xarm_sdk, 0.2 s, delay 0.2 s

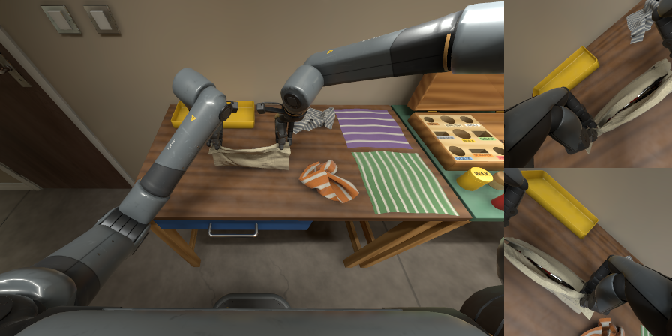R 575 -93 972, -26 -1 -97, 97 1 -26, 0, tips 16 36 124, 24 48 124, 6 48 125, -13 47 121. L 576 113 969, -28 -1 -96, -96 0 28, 0, tips 17 -32 122, 23 -46 123, 6 -44 123, -13 -48 121. Base. Head 0 52. Camera 126 0 1416, 62 0 -79, 0 -100 0
right.set_servo_cartesian([575.4, -92.6, 971.6, -164.9, 0.6, 90.6])
right.set_gripper_position(0)
right.move_thumb(15.7, 36.1, 124.4)
right.move_index(23.6, 48.1, 124.2)
right.move_middle(5.6, 48.1, 125.2)
right.move_ring(-12.6, 47.4, 120.9)
left.set_servo_cartesian([575.8, 113.2, 969.3, 163.9, -0.3, -89.9])
left.set_gripper_position(0)
left.move_thumb(17.4, -32.4, 122.1)
left.move_index(23.4, -46.4, 123.4)
left.move_middle(5.6, -43.6, 122.7)
left.move_ring(-12.6, -47.6, 121.2)
base.move(0.0, 0.0, 0.0)
head.move(0.1, 52.0)

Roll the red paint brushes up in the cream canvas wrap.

right.set_servo_cartesian([614.6, -92.4, 971.9, -158.6, 0.4, 90.7])
right.move_thumb(21.0, 68.9, 109.7)
right.move_index(22.6, 32.0, 116.3)
right.move_middle(5.6, 39.0, 120.3)
right.move_ring(-13.0, 47.3, 120.9)
left.set_servo_cartesian([613.3, 112.3, 970.4, 157.9, -0.3, -89.8])
left.move_thumb(19.4, -55.1, 113.4)
left.move_index(22.4, -31.8, 115.9)
left.move_middle(5.6, -39.2, 119.8)
left.move_ring(-12.2, -48.1, 121.2)
head.move(0.2, 51.9)
